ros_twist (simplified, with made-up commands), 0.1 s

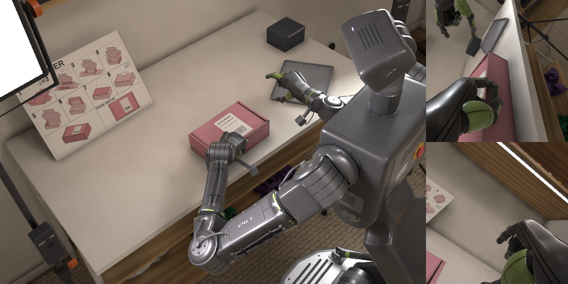R 461 -176 962, 81 -8 -58, 57 -7 82, 47, tips 15 4 124, 15 89 126, 7 43 74, -10 40 66, -22 39 60. L 442 72 851, 36 -9 -93, -17 97 -16, 0, tips 33 -78 95, 28 -110 121, 6 -40 64, -10 -37 59, -22 -38 54. Base. Camera -294 837 2017, 51 -48 -72, -74 -67 -9

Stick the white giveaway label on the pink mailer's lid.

right_twist: {linear: {x: 0.000, y: 0.000, z: 0.000}, angular: {x: 0.00, y: 0.00, z: 0.00}}
right_gripper: {position: 0.047}
right_thumb: {thumb_x: 0.000, thumb_y: 0.000, thumb_z: 0.000}
right_index: {index_x: 0.000, index_y: 0.000, index_z: 0.000}
right_middle: {middle_x: 0.000, middle_y: 0.000, middle_z: 0.000}
right_ring: {ring_x: 0.000, ring_y: 0.000, ring_z: 0.000}
right_little: {little_x: 0.000, little_y: 0.000, little_z: 0.000}
left_twist: {linear: {x: -0.063, y: 0.093, z: 0.154}, angular: {x: 0.00, y: 0.00, z: 0.00}}
left_gripper: {position: 0.000}
left_thumb: {thumb_x: 0.000, thumb_y: 0.000, thumb_z: 0.000}
left_index: {index_x: 0.000, index_y: 0.000, index_z: 0.000}
left_middle: {middle_x: 0.000, middle_y: 0.000, middle_z: 0.000}
left_ring: {ring_x: 0.000, ring_y: 0.000, ring_z: 0.000}
left_little: {little_x: 0.000, little_y: 0.000, little_z: 0.000}
cmd_vel: {linear: {x: 0.000, y: 0.000}, angular: {z: 0.00}}
